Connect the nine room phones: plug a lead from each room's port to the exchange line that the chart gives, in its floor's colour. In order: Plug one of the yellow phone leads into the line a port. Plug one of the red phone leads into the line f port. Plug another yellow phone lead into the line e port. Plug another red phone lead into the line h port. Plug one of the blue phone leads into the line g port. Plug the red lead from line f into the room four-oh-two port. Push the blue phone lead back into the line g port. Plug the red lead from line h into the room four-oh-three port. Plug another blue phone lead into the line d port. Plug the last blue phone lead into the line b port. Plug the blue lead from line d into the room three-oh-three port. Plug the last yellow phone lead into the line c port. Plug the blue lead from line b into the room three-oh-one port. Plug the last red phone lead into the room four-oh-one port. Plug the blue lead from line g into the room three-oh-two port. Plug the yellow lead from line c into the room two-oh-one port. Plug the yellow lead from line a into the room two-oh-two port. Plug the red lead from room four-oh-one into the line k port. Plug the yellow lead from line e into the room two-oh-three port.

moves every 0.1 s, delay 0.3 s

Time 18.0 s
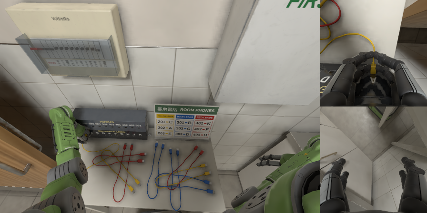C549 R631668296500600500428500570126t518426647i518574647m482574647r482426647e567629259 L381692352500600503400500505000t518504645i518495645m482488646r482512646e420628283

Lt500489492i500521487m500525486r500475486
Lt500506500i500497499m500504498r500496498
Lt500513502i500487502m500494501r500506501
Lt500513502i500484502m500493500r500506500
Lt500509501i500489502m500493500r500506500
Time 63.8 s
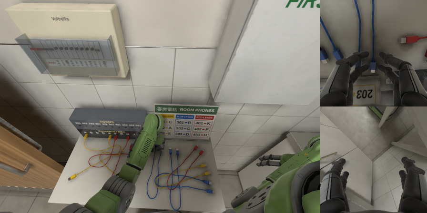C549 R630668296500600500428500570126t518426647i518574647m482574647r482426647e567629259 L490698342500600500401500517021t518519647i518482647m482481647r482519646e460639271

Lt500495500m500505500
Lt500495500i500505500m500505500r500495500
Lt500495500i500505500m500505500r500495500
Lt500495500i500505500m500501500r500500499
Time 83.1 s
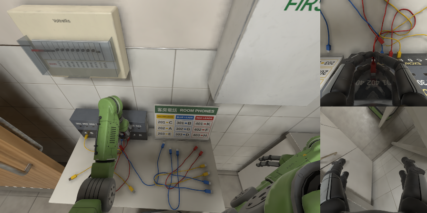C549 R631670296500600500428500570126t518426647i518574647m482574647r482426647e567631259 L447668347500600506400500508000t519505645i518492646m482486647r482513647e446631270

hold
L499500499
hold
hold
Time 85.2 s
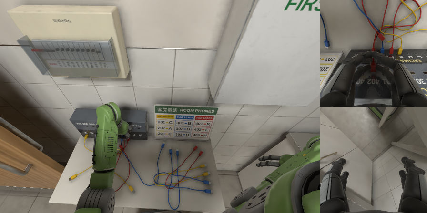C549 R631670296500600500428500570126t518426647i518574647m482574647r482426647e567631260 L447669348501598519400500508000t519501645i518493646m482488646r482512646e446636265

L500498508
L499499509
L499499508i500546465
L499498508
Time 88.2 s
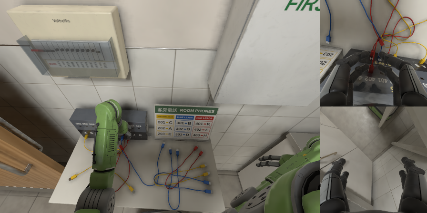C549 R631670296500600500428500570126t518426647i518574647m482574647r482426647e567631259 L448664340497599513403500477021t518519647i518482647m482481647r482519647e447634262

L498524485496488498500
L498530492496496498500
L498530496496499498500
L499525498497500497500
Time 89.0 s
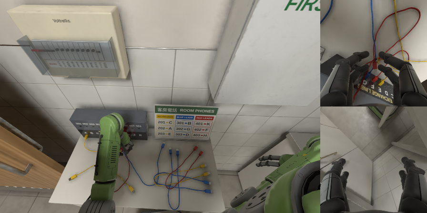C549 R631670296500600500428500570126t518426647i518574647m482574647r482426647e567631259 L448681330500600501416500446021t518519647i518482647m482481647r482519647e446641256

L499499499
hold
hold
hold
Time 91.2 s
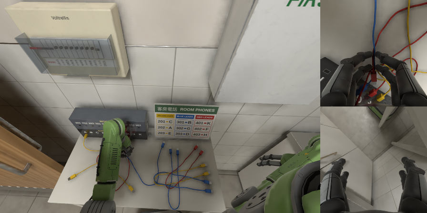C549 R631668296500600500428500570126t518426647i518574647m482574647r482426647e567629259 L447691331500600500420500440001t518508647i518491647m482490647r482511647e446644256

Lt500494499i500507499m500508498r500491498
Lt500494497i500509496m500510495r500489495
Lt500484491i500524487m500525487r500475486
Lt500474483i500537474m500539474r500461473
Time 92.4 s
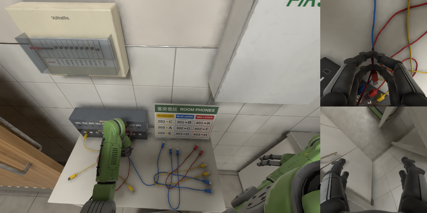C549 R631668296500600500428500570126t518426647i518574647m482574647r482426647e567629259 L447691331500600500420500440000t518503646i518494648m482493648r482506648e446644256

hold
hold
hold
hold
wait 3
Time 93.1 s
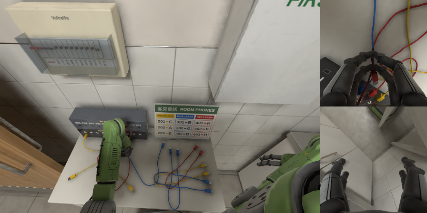C549 R631668296500600500428500570126t518426647i518574647m482574647r482426647e567629259 L447691331500600500420500440000t518503646i518494648m482493648r482506648e446644256

hold
Lt500472482i500541470m500540471r500460470
L499499499t500478487i500533479m500532479r500468479
L500499498t500484491i500526486m500525486r500475486
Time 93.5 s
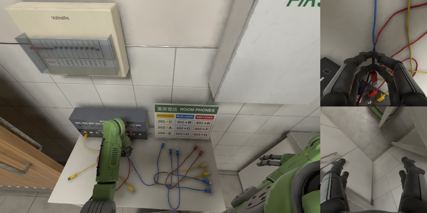C549 R631668296500600500428500570126t518426647i518574647m482574647r482426647e567629259 L447692331500600500420500440000t518503646i518494648m482495647r482504647e446644256

L502498496t500483491i500527485m500526485r500474485
L506497494500499500500t500482490i500528484m500527484r500473484
L509496491t500481490i500529483m500528484r500472483
L513497488t500478488i500533480m500532480r500468480
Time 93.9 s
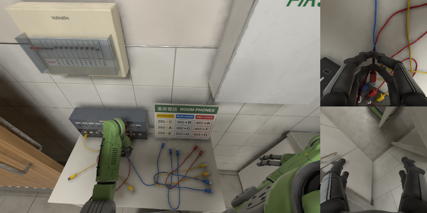C549 R631668296500600500428500570126t518426647i518574647m482574647r482426647e567629259 L448691331500600500420500440000t518503647i518494648m482494648r482505648e446644255

L517499485500502499500t500475485i500536476m500536476r500464476
L520501483499507499500t500473482i500540471m500539471r500461471
L520502487500511500500t500471481i500542469m500541469r500459469
L519505492500515500500t500471480i500542468m500542468r500459468
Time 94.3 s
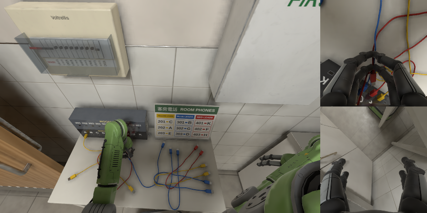C549 R631668296500600500428500570126t518426647i518574647m482574647r482426647e568629259 L452690327500600500420500439000t518503647i518494648m482494648r482505648e447644251

L517509497499518499500i500543467r500458467
L514511500499520499500t500470479i500543466m500543466
L511510501500519499500i500544466r500457466
L509509501501517500500i500545465m500544465r500456465
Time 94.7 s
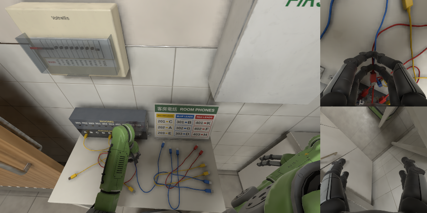C549 R631668296500600500428500570126t518426647i518574647m482574647r482426647e567629260 L460692324500600500411500455000t518503647i518494648m482495647r482505648e448645250

L507509501501513500500t500469478i500545464m500544464r500456464
L504509500500509499500
L501507500500506499500
L500505501t500472480i500542467m500541467r500459467
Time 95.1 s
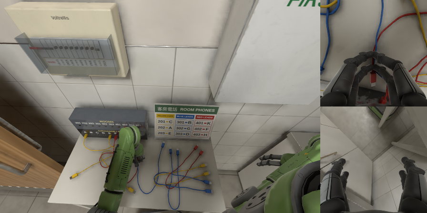C549 R631668296500600500428500570126t518426647i518574647m482574647r482426647e567629259 L466696324500600500402500480000t518503647i518494648m482495647r482505648e449645250

L500502500501501500500t500487490i500525483m500524483r500476483
Lt500507498i500500496m500499496r500502496
Lt500515500i500488499m500487499r500513499
L499500499500500500500t500516501m500485500r500514500
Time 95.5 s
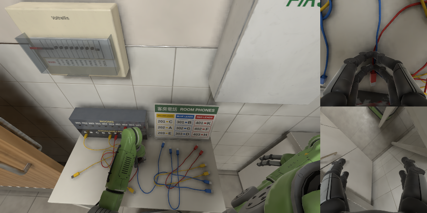C549 R631668296500600500428500570126t518426647i518574647m482574647r482426647e567629260 L466699325500600500401500488000t518503646i518494647m482495647r482505647e449645250

Lt500515503m500485502r500513501
Lt500511502m500495501r500508500
Lr500504500
L499499499t501500500i500505499m500505499r500495499
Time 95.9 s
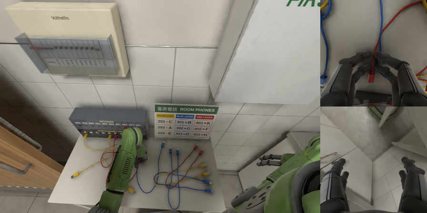C549 R631668296500600500428500570126t518426647i518574647m482574647r482426647e567629259 L466699325500600500401500488016t518516645i518484646m482483646r482518646e449645250

L499497499t500489497i500515494m500514495r500483495
L499495499t500480493i500526488m500525489r500471489
Lt500480492i500526486m500526487r500470486
Lt500508503i500486505m500489504r500509504
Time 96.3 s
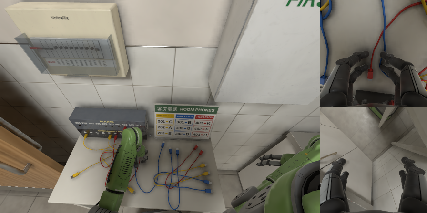C549 R631668296500600500428500570126t518426647i518574647m482574647r482426647e567629260 L466699325500600500401500488020t519520646i518484646m482482646r482522646e449645250

Lt500510504m500483506r500514506
Lm500481507r500516506
Lm500492502r500507502
Lm500500501r500500499
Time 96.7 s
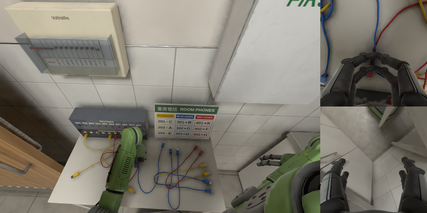C549 R631668296500600500428500570126t518426647i518574647m482574647r482426647e567629259 L466698325500600500401500488003t518512644i518493643m482492643r482510644e449645250

Lm500503499
hold
Lr500499500
L499496499
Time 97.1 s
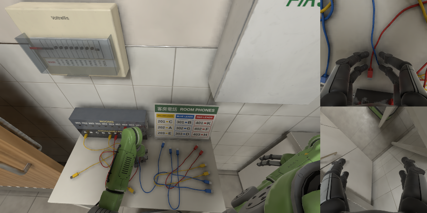C549 R631668296500600500428500570126t518426647i518574647m482574647r482426647e567629259 L466698325500600500401500488021t518519647i518482646m482480647r482520647e449645250

L499489499
L496484501500496500500
L491482503500489500500
L487483505500480500500
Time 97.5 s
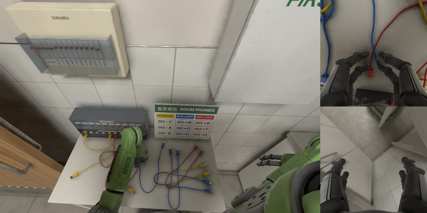C549 R631668296500600500428500570126t518426647i518574647m482574647r482426647e567629259 L466697325500600500401500488021t518519647i518482646m482481646r482519646e449645250

L487486507500470500500
L489489508500464500500
L490490509499461500500
L489488510500461500500
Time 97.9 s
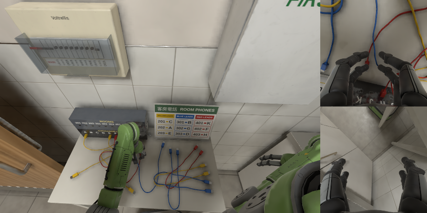C549 R631668296500600500428500570126t518426647i518574647m482574647r482426647e567629260 L463689327500600500406500466021t518519647i518482646m482481646r482519646e449644253

L487487510500464500500
L487488509500471500500
L488491507500482500500
L490495504500491500500
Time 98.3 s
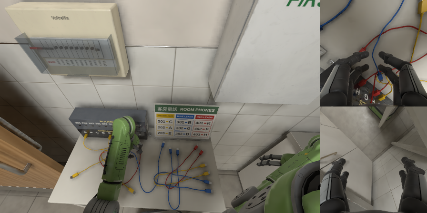C549 R631668296500600500428500570126t518426647i518574647m482574647r482426647e567629259 L458685331500600500439500420021t518519647i518482646m482481646r482519646e448643258

hold
hold
hold
hold
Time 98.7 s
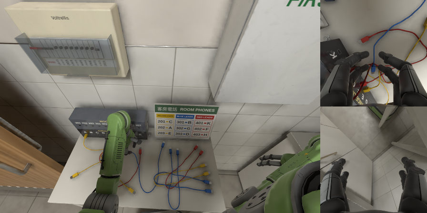C549 R631668296500600500428500570126t518426647i518574647m482574647r482426647e567629259 L454682334500600500461500408021t518519647i518482646m482481646r482519646e448642261

hold
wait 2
L498505499
L498511500
L497517500500501500500
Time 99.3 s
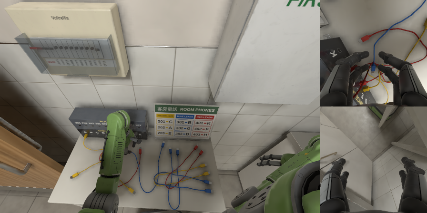C549 R631668296500600500428500570126t518426647i518574647m482574647r482426647e567629259 L454682334500600500460500408021t518519647i518482646m482481646r482519646e448642261

L497521500
L498518499
L499513499
L499509499
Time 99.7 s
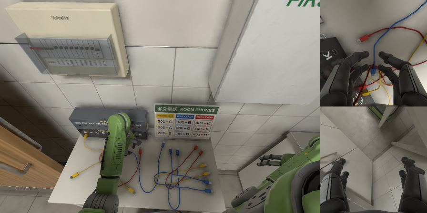C549 R631668296500600500428500570126t518426647i518574647m482574647r482426647e567629259 L453689335500600499459499409021t518519647i518482646m482481646r482519646e448644260

L499506499t500497500i500502500m500503500r500497500
Lt500495500i500504500m500505500r500495500
Lt500495500
Lt500495500i500504500m500505500r500495500
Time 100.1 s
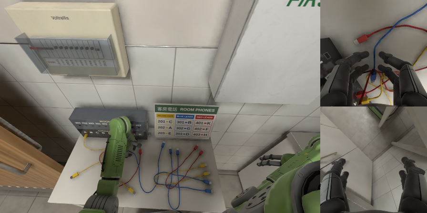C549 R631668296500600500428500570126t518426647i518574647m482574647r482426647e567629259 L453693335500600500459500409020t518518647i518482646m482482646r482518647e448644259

Lt500495500i500504500m500505500r500495500
Lt500495500i500504500m500505500r500495500
Lt500495500i500504500m500505500r500495500
Lt500495500i500504500m500505500r500495500
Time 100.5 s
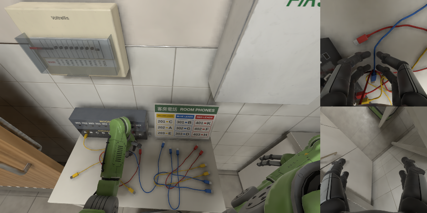C549 R631668296500600500428500570126t518426647i518574647m482574647r482426647e567629259 L453693335500600500459500409008t518511647i518487646m482488647r482512647e448645259

Lt500495500i500504500m500505500r500495500
Lt500495500i500504500m500506499r500494499
Lt500495500i500505500m500507499r500493499
Li500506500m500508499r500492499
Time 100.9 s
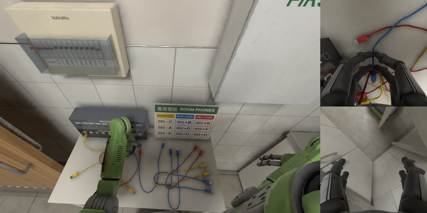C549 R631668296500600500428500570126t518426647i518574647m482574647r482426647e567629259 L453693335500600500459500409000t518506647i518491647m482491648r482509648e448645259

Lt500496499i500507499m500504498r500496498
Li500508499
Lt500490495i500513494m500516493r500484493
Lt500478488i500529482m500532482r500468482
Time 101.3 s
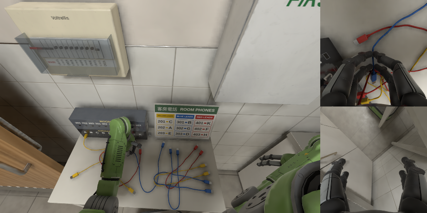C549 R631668296500600500428500570126t518426647i518574647m482574647r482426647e567629259 L453693335500600500459500409000t518504648i518492648m482491649r482509649e448645259

Lt500469478i500542467m500545467r500455467
Lt500467476i500545463m500547462r500453462
Lm500546463
Lm500543465r500457465
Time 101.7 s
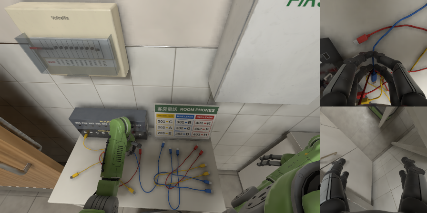C549 R631668296500600500428500570126t518426647i518574647m482574647r482426647e567629259 L453693335500600500459500409000t518502647i518493648m482493648r482507648e448645259

hold
L500498498
L500496498
L500494498
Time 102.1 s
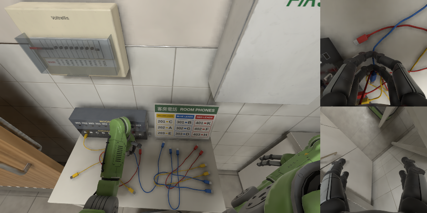C549 R631668296500600500428500570126t518426647i518574647m482574647r482426647e567629259 L453693335500600500459500409000t518502647i518493648m482495647r482504647e448645259

L500494497
L501495496500501500500
L501495495500503500500
L501495495500503500500
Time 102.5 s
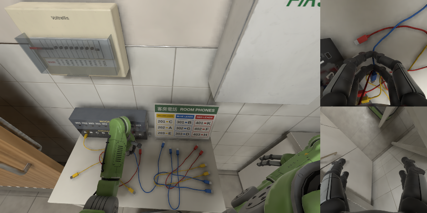C549 R631668296500600500428500570126t518426647i518574647m482574647r482426647e567629259 L453691334500600500459500409000t518502647i518493648m482495647r482505647e448644259

L501496495500503500500
L501497495500503500500
L501497494500503500500
L501497494500503500500
